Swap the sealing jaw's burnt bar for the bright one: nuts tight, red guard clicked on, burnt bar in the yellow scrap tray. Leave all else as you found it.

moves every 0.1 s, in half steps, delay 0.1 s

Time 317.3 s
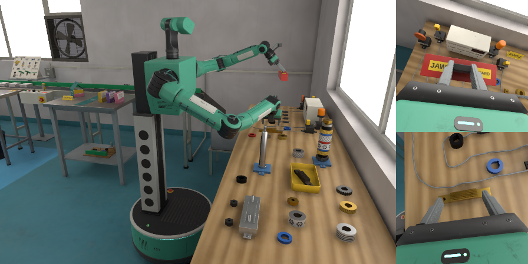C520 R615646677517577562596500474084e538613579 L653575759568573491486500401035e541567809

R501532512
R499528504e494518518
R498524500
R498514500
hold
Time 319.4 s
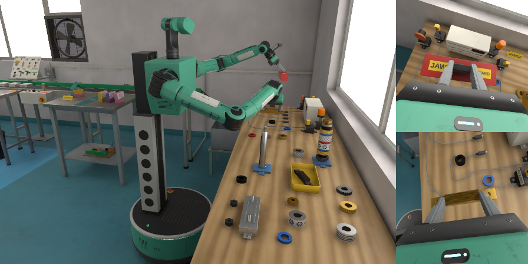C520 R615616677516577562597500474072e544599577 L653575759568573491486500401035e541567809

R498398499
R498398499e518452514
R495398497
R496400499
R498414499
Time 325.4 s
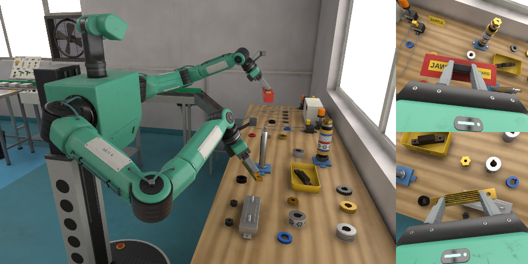C520 R549622479556583502507498400072e469598401 L593575616568573491487500401035e481567665

R484558419502550485500
R484554430502544485500
R489548455501528489500
R494538483501512496500
R497522495
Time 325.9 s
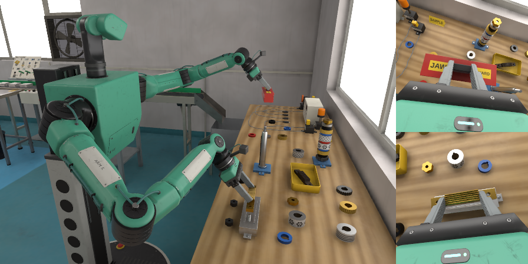C520 R546637464562577484474501403072e460608396 L593575616568573491487500401035e481567665

hold
hold
R498492499500500498500
R498494499
hold
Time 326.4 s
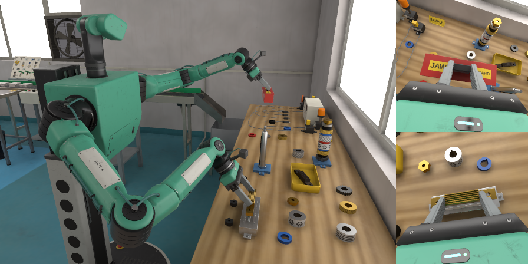C520 R546638464562577484474501403072e460608396 L593575616568573491487500401035e481567665

R496496501
R497500503
R497502503
R498502500
R498502499
R496506499
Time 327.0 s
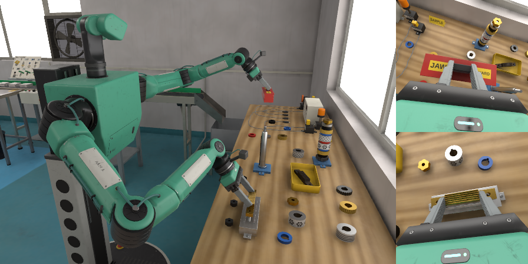C520 R547640464562577484474501403072e460609397 L593575616568573491487500401035e481567665

R495506497
R498502499
R498498499
hold
hold
R496502499499500494500
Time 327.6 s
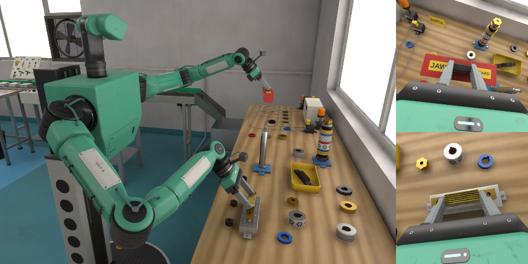C520 R546641464562577484474501403072e459610397 L593575616568573491487500401035e481567665

R496510499498500490500
R496514499498500490500
R496510499498500492500
R496506499499500494500
R496502499
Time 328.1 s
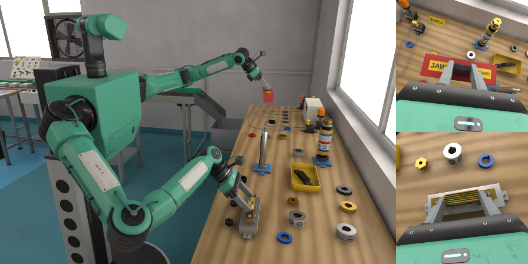C520 R546645464567572483474501403072e457613397 L593575616568573491487500401035e481567665

hold
R496500499
R494500500
R494498500500500500500
R496500499501500504500
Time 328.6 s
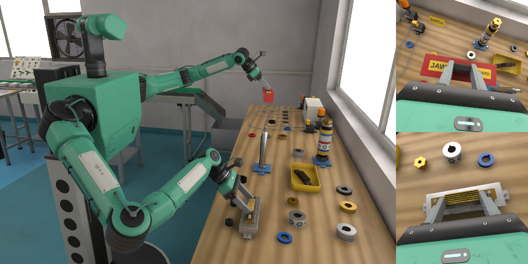C520 R546646464567572482474500403072e457613397 L594575616568573491487500401035e481567665

R496500499504500507500
R498502499504500507500
R498504500504500507500
hold
R498502499502500501500
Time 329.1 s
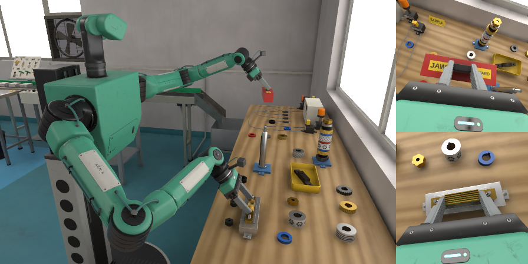C520 R546646464563576483474500403072e458612398 L593575616568573491487500401035e481567665

hold
hold
R498504499502500501511
hold
hold
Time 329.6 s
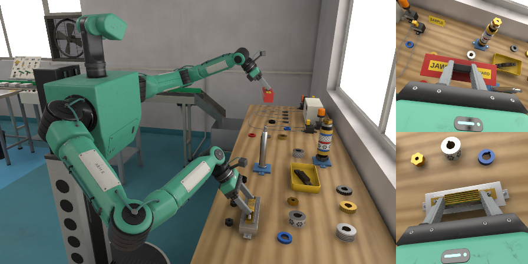C520 R546647464562577483474500403082e458612398 L593575616568573491487500401035e481567665

hold
R498498499
R498482499500500498500e506488499
R496462501496496499463
R493456504482476509500
R492466508466452521500
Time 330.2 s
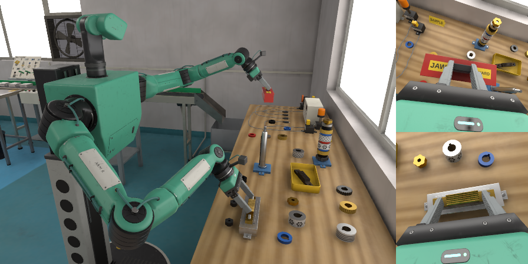C520 R546642464562577483478497403066e460607396 L593575616568573491487500401035e481567665

R491480513457438525500
R489492513455430528500
R489496513456426530500
R489498513457424527500
R487498516459422527500
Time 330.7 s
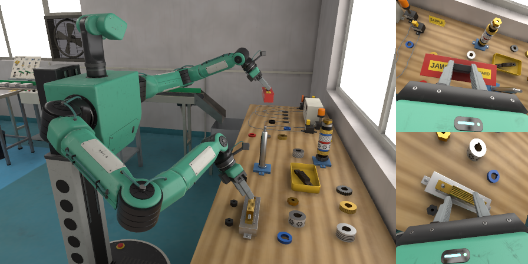C520 R544639468551585486544461419045e467592396 L593575616568573491487500401035e481567665

R487496514462422528500
R489496513466420527500
R487498514467418525500
R487498514469418524500
R487496514473416523500
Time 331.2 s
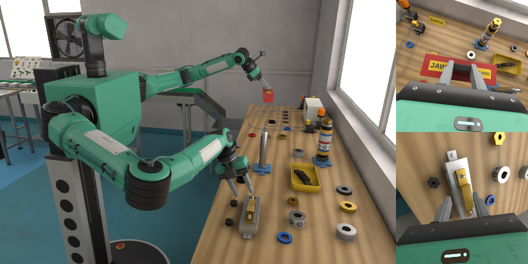C520 R541639472538592490592461490045e472580398 L593575616568573491487500401035e481567665

R487496516475414523500
R489500513477414522500
R489506513479414522500
R487510514483412521500
R487512514485412520500
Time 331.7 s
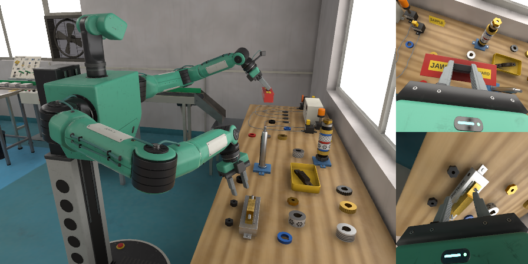C520 R538640476523597494572487568045e476573402 L593575616568573491487500401035e481567665

R489512513486412520500
R489514515490410519500
R487516514492410518500
R486514512496412516500
R487512514498416515500
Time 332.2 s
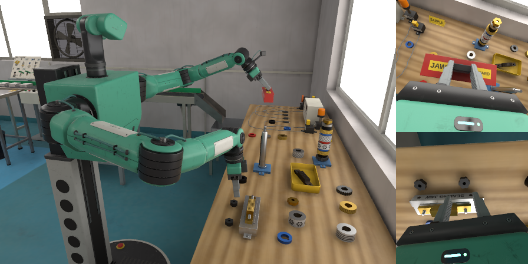C520 R535644480508600498496502600045e479573406 L593575616568573491487500401035e481567665

R488510511499432513500
R493506506500452508500
R494502501501474504500
hold
hold
